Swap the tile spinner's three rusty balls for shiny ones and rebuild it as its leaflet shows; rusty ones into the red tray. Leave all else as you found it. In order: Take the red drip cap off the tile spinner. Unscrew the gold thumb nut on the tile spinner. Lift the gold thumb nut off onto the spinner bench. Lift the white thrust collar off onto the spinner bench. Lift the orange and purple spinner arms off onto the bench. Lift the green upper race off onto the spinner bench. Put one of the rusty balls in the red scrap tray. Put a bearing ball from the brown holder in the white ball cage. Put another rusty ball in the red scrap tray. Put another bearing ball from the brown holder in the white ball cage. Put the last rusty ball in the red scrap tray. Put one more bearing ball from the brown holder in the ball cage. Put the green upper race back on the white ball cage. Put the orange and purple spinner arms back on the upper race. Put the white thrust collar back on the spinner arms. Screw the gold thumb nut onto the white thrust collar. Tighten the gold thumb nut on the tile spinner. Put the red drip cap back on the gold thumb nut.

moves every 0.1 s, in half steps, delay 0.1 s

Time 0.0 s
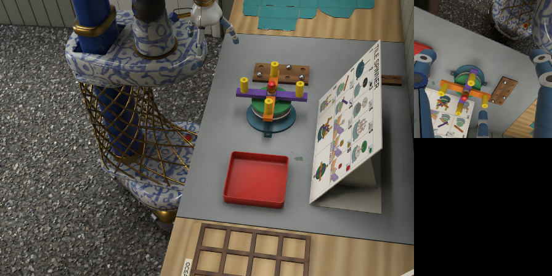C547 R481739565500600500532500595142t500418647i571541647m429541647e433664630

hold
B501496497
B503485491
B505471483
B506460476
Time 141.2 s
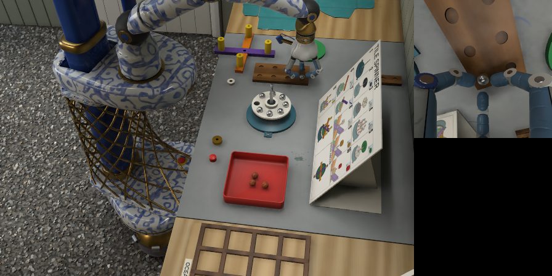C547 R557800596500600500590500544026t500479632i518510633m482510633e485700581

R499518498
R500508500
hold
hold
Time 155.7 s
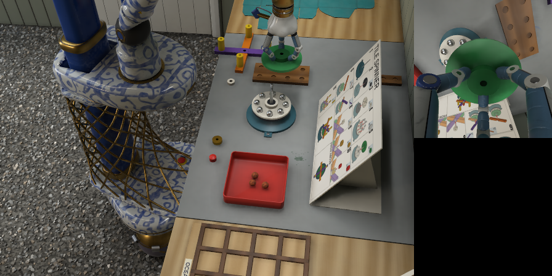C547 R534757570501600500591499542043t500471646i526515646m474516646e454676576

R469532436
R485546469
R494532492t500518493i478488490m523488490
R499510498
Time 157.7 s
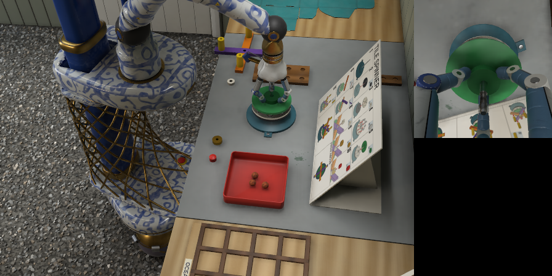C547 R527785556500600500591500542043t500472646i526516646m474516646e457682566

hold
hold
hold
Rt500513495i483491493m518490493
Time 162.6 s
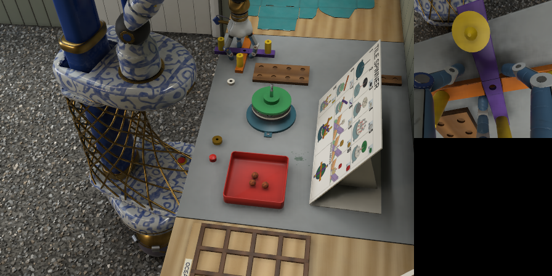C547 R506803636500600500583500556062t500462647i534520647m466519647e468679597

Rt500506500i495497500m505498500
Rt500506500i496497500m505498500
Rt500506500i495497500m505498500
Rt500506500i498499500m501500500
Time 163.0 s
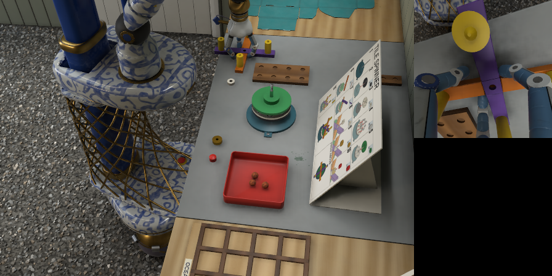C547 R506803636500600500583500556050t500469647i530517647m470517647e468679597

Rt500506500i499500500
Rt500506500
Rt500506500
Rt500506500
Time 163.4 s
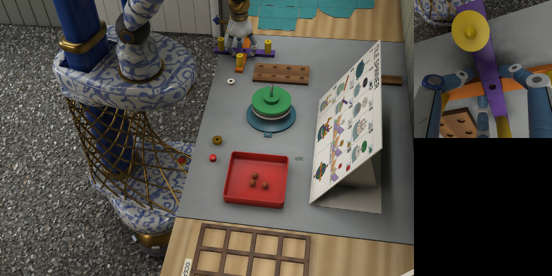C547 R506803636500600500583500556045t500477647i530517647m471517647e468679597

Rt500506500
Rt500506500
Rt500506500
Rt500506500
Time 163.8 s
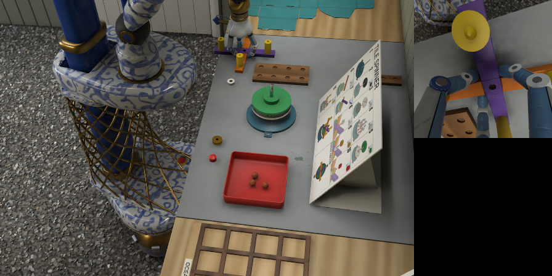C547 R506803636500600500583500556040t500484647i530517647m471517647e468679597

Rt500501499i498499499m502499499
Rt500510494i485491494m516491494
Rt500519488i472484487m528484487
Rt500525483i465480480m535480479
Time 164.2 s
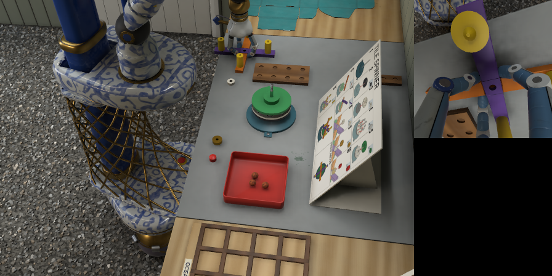C547 R506803636500600500583500556035t500488646i528516646m472516646e468679597

hold
Ri467481481m534481480
Rt500519489i473485487m528484486
Rt500516491i476487489m525486488
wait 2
R500482500
R500460500
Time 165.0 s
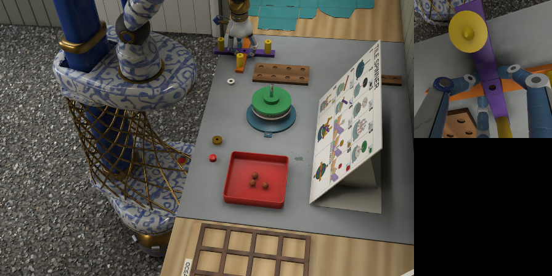C547 R506803636500600500583500556034t500489645i527516646m473516646e468679598

R500434500t500517490i475486488
R500412500t500518489i473485487m527484486
R500400500502500499500t500521487i470484484m531483483
R500394497t500523485i467482481m533481480
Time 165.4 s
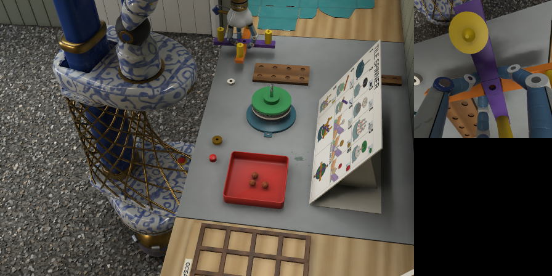C547 R506790636501600500583500556033t500489645i527516646m473516646e459673597

R503392490t500524484i465481480m535480479
R505398476
R511416450
R515436425503500500500
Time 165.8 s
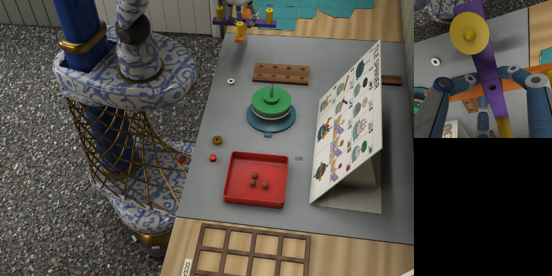C547 R507767633501600500583499556033t500489645i527516646m473516646e442667599

R520462404
R521484399500500500500
R522496393
R522498393e509506464
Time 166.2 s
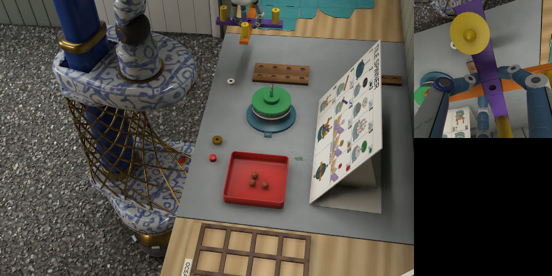C547 R511758614502600502583498556033t500489645i527516646m473516646e435665599

R522498393499500498500
R522500393
R521500396
R523498395500500497500
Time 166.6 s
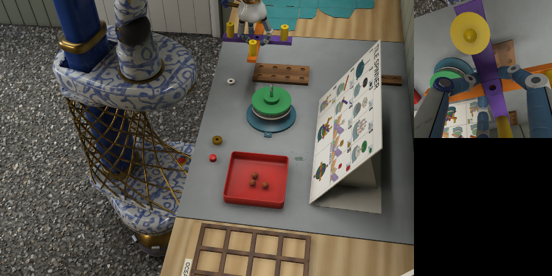C547 R516758591502600502583497556033t500489645i527516646m473516646e438667591

R522498393
R522500393
R522510398
R521522406
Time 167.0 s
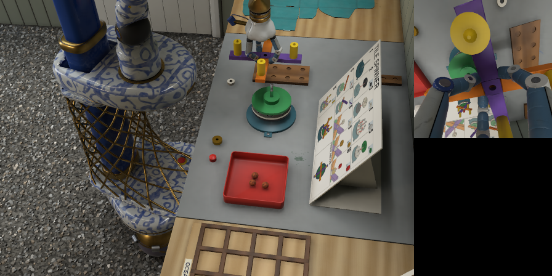C547 R521758568503600502583496556033t500489645i527516646m473516646e442670580

R514538438
R506548474499500498500
R502532496
R500512500
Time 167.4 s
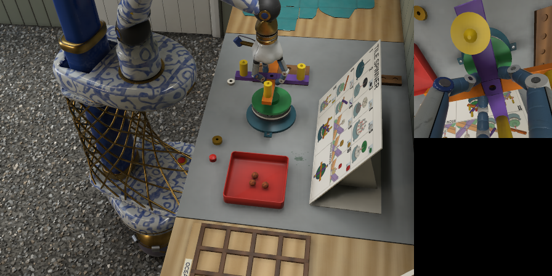C547 R524766554503600503583496556033t500489645i527516646m473516646e447676571

R500500500
hold
hold
R500506500
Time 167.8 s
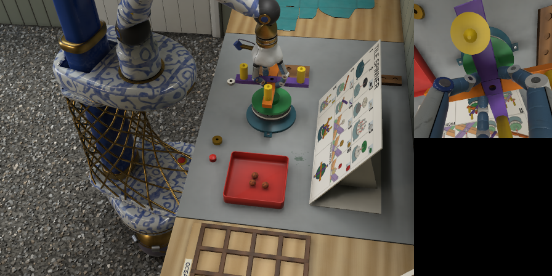C547 R524767553503600502583496556033t500489645i527516646m473516646e448676570

R498516501
R498518501502500499500t500523485
R500518500
R499526498
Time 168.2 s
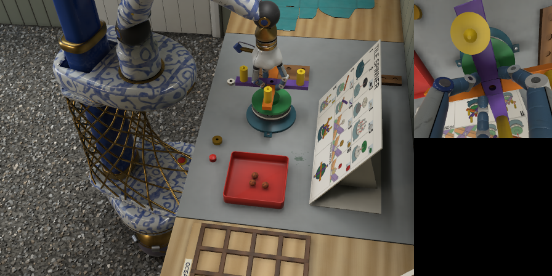C547 R524770554504600502583496556033t500489645i527516646m473516646e448676569

R500534500
R500534500
R499532498
R500526500
